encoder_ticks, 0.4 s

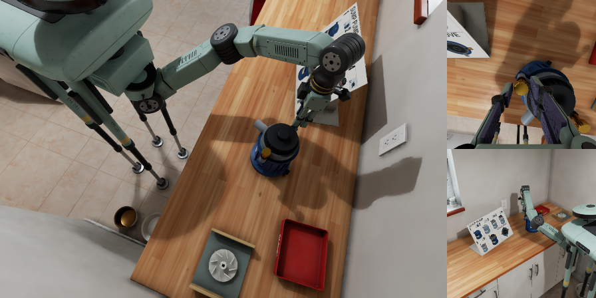R joints -47 118 75 60 71 115 -39, 776 124 217, 0 0 -100, 31 -95 0, 33. Torso joints 618. Base. Camera 723 -331 798, -18 37 -91, 88 47 2
1512,3386,2903,2732,2856,3361,1605,33,618,0,0,2048

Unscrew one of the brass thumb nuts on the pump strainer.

1508,3383,2896,2741,2864,3361,2217,33,618,0,0,2048
